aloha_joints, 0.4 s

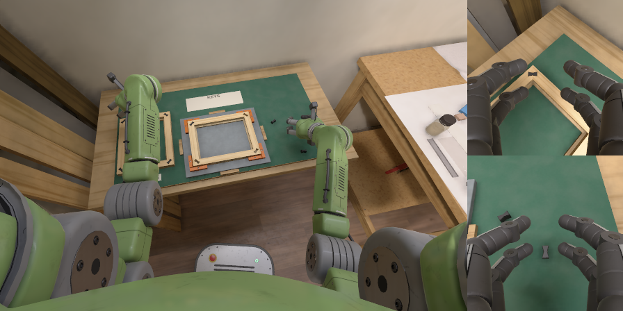R joints 9 -32 69 60 36 -61 80, 607 -217 74, 73 15 -67, 20 -98 0, 30, tips 18 -23 147, 18 23 147, -18 23 147, -18 -23 147. L joints 9 -13 75 40 120 84 -63, 605 426 144, 38 63 -68, 85 -53 -1, 40, tips 18 28 147, 18 -28 147, -18 -28 147, -18 28 147. Torso joints 793. Base. Head 3 62. Camera 97 4 741, 47 2 -88, 5 -100 0
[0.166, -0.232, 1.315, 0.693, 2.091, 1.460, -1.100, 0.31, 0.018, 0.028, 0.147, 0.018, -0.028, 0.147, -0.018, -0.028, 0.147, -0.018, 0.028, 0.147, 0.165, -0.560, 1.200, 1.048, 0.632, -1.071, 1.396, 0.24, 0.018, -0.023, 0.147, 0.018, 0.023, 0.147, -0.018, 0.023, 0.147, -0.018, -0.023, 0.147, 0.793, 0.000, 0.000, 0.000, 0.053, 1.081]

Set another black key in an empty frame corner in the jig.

[0.166, -0.232, 1.316, 0.693, 2.091, 1.460, -1.100, 0.31, 0.018, 0.028, 0.147, 0.018, -0.028, 0.147, -0.018, -0.028, 0.147, -0.018, 0.027, 0.147, 0.164, -0.526, 1.136, 1.011, 0.627, -0.995, 1.344, 0.13, 0.018, -0.018, 0.146, 0.018, 0.018, 0.147, -0.018, 0.019, 0.147, -0.018, -0.019, 0.147, 0.793, 0.000, 0.000, 0.000, 0.052, 1.081]
